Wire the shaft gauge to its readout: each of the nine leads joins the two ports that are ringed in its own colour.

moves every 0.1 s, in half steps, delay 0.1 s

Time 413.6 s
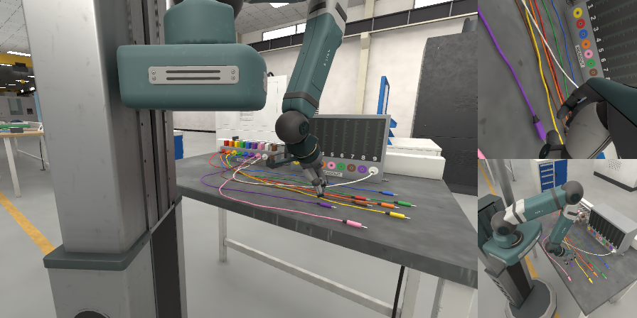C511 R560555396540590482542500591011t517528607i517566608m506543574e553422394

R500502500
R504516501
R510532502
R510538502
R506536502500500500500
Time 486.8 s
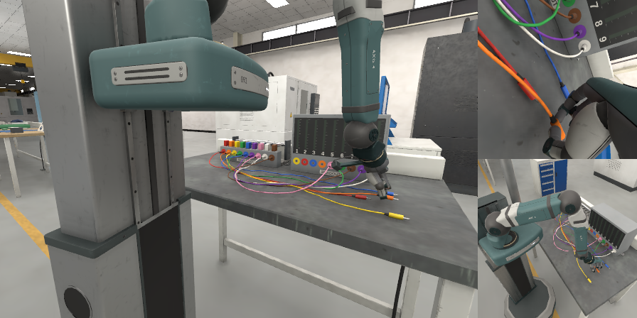C511 R608560401534591476558500581001t517535606i519558608m507545562e556425378

hold
hold
R499480502
R497458505497496500500
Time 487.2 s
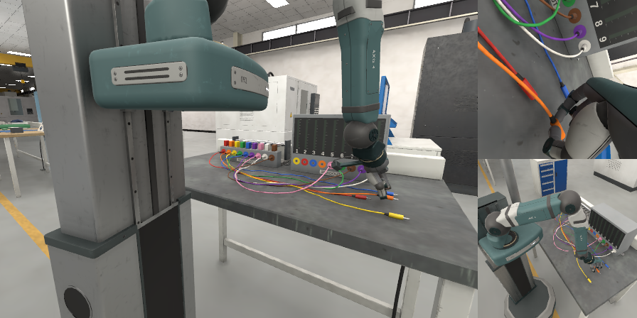C511 R608560401534591476558500581001t517535606i519557608m507545562e556425378

R487454515491486499500
R478460528486476500500
R475470536483472500500
R474478538483470500500
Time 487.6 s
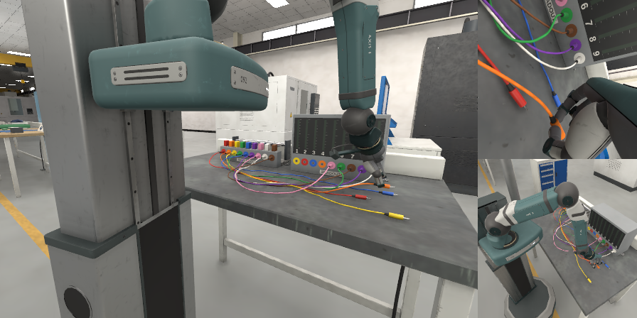C511 R606551405537589474550505586001t517535606i519557608m507545562e552417380

R474482538483470500500
R473486539483470500500
R471490541484470499500
R469494542484468499500
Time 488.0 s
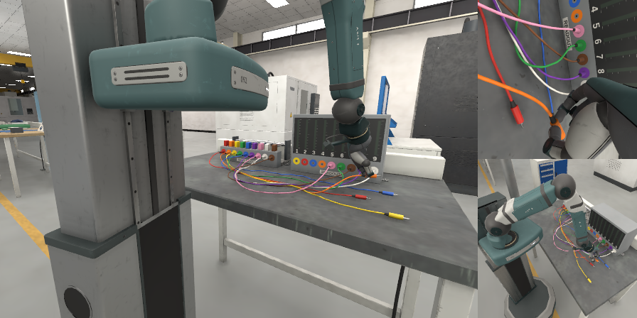C511 R600547413544585471530517594001t517535606i519557608m507545562e547412384

R469496542484468499500
R471498541485470497500
R470498543485468497500
R469498542484468499500
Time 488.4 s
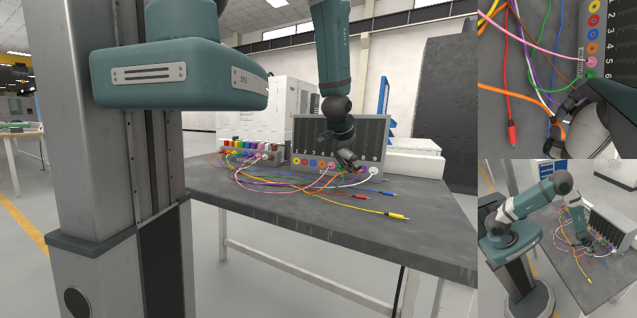C511 R594546421552580472507529596001t517535606i519557608m507545562e542411389

R469498542487468498500
R470500540487470498500
R470500540487468498500
R469500542487468498500
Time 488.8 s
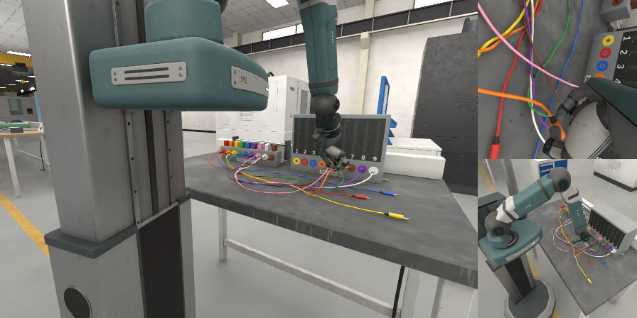C511 R588545430560576477485540591001t517535606i519557608m507545562e538411394

R469500542487468498500
R469500542488468496500
R469498542488468496500t502504499i500495498
R470498540488468496500
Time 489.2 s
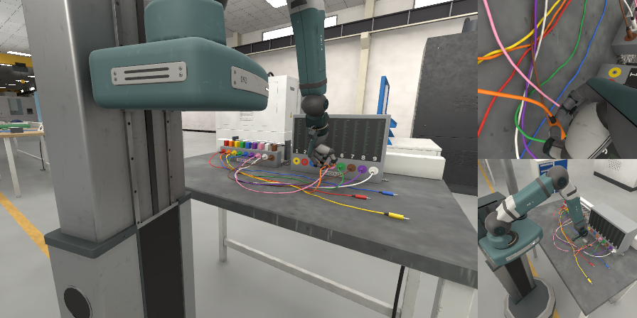C511 R581545440567572485465550580001t517535606i519557608m507545562e533411399

R471500541488468496500t501505498
R475504546488468496500t501506497i501494497
R486510551487468498500t501505497i501496497
R499516558488470496500t501506497i501495497
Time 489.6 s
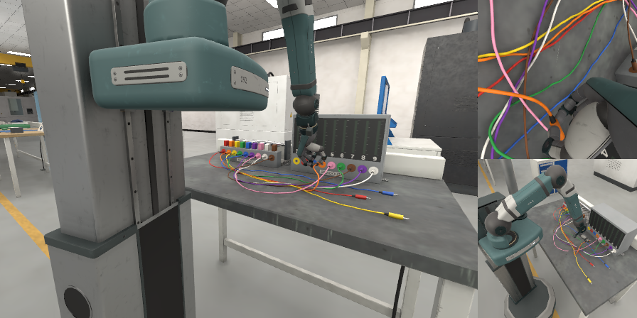C511 R575545449572569495449558564002t518534607i519557608m507545562e529412404

R517524563490476498500t501507496i501494496
R533532564491482499500t500508496i501493496
R538528558494488498500t501509496i502492496
R533518547498492499500t501510495i502491495
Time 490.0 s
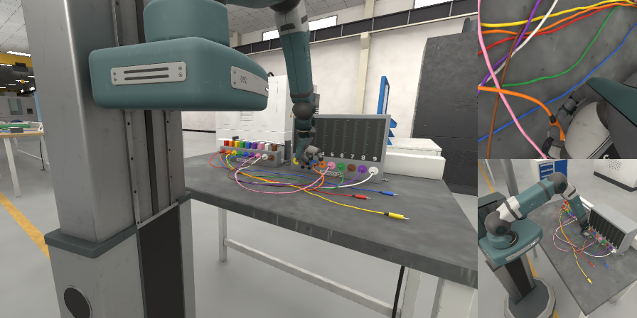C511 R579550463573568503439564547002t518535606i519557607m507545562e529423409

R524508536
R517502524t501510495i501490495
R508502513t501509496i501492496
Rt500506497i500495497
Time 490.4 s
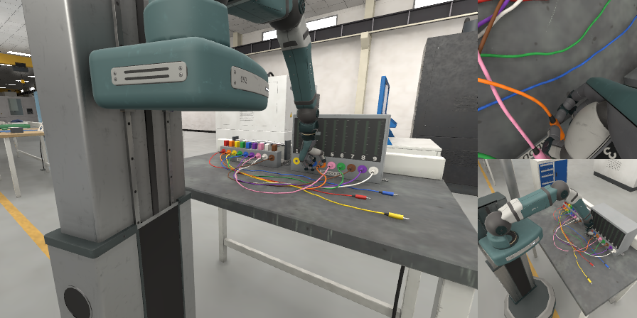C511 R585553472574567504438565545001t518535606i519557608m507545562e531432411

Rt500505498i500496498
hold
hold
R502498501497498500500
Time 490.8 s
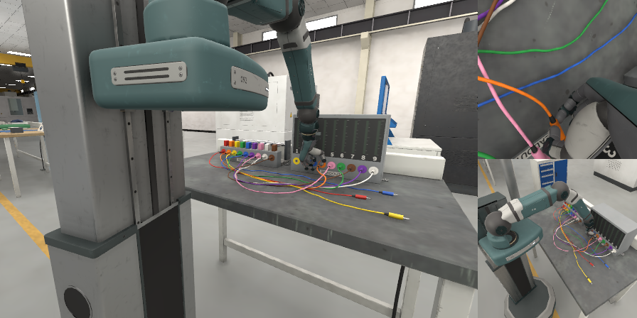C511 R585553472574567505438565545001t518535607i518557608m507545562e531433412

R502496504496498502500
R504498505496498502500
R504500505
R502500504
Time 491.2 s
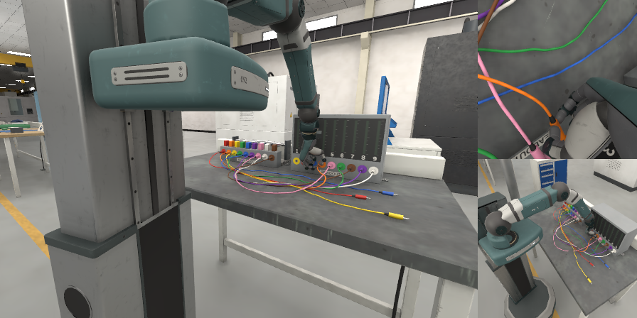C511 R585553473573568504437565542001t518535607i518557608m507545562e531434412

R502498504
R504498505
hold
R502500501
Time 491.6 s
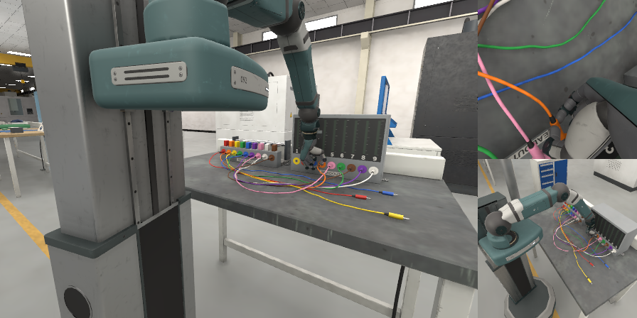C511 R586553474573568504437565542001t518535607i518557608m507545562e531435412

R502500501
hold
Ri501495497
Rt500508496i501492496m500500501
Rt501514492i503487492m500500502
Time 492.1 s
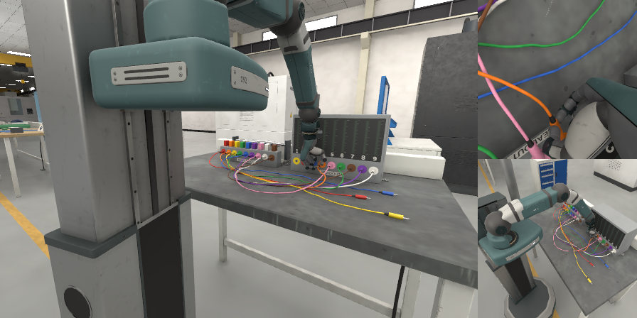C511 R586553474573568504437565542001t518535607i518557608m507545562e531435412

Rt502521487i504481487
Rt503522486i505480486m499500500
Rt502518489i504483489m500500498
Rt501514492i503487492
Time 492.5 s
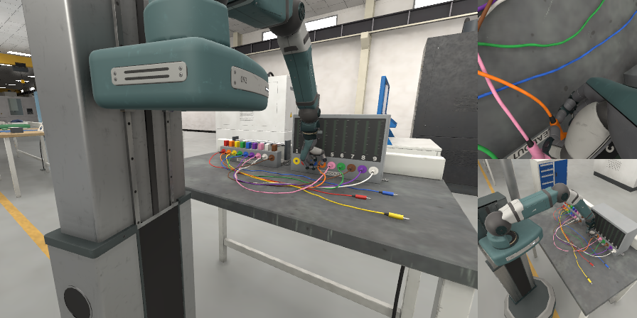C511 R586553474573568504437565542001t518535607i519557608m506545564e531435412

R502498501
R503498502t501517490i503485490
R505498503t502519488i504483488
R505498506t502521486i504481486
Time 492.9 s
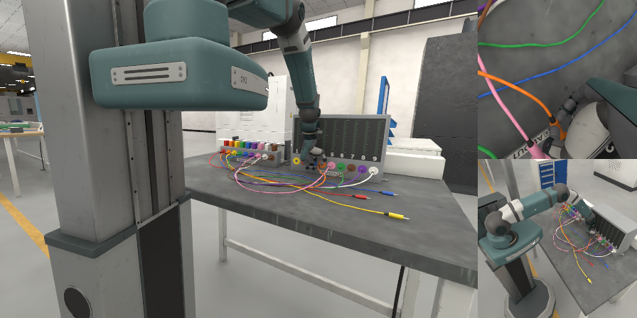C511 R586553474573568504437565542001t518535607i518557608m507545562e531435412

R507498507t502523484i504479484
R507498507t502526481i505477482m500500501
R505498506
hold
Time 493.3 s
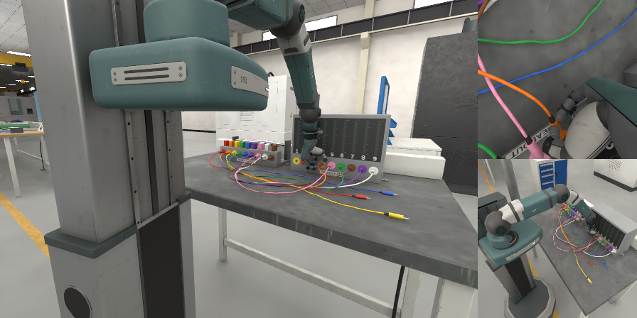C511 R587553475573568504437565542001t518535607i519557608m507545562e531436412

hold
R507498507
R509496508
R511496512
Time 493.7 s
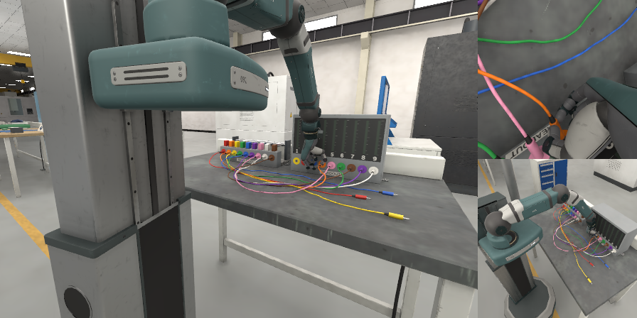C511 R587553475573568504437565542001t519535607i519557608m507545563e531437412

R511496515
R514496515
R512494514
R514492515
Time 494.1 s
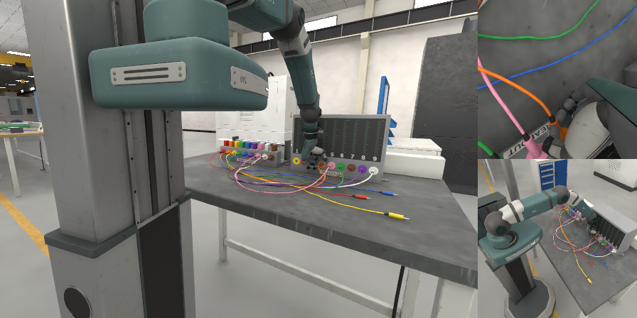C511 R588553476573569503436565541001t519536607i519557608m507545563e531438412

R514490515
R517492514
R518494513
R513498509
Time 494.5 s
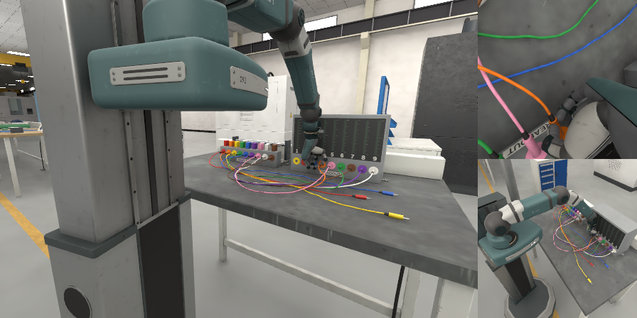C511 R589553477573568504437565541000t521536607i519558608m507545563e532439412

R511498512
R508496513
Rt500519487i503481487
R504496508t500507496i501493496
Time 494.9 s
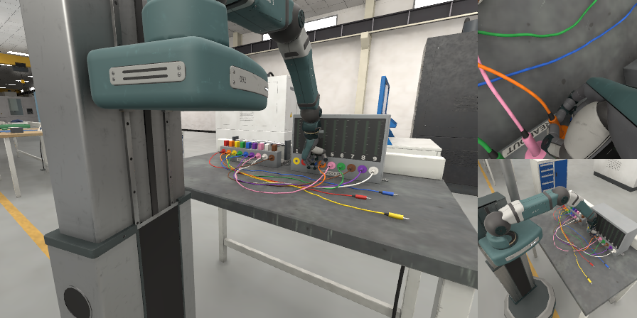C511 R589553477573569504436565541000t521536607i519558608m507545563e532439413

R500498500t500499500i500501500
R500500497t499497500i499503500
R498500496t500495501i500505500
Rt498491501i498509500m500499505
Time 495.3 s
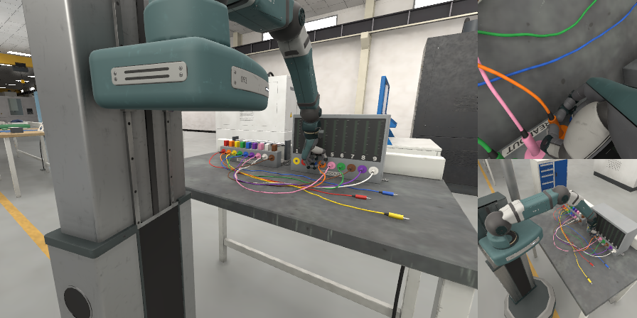C511 R589553477573568504437565542002t521535607i519559608m507545563e531438412

R498500496t498493501i499506500m500499506
Rt497497499m500500506
Rm500500506
R500500500m500499505
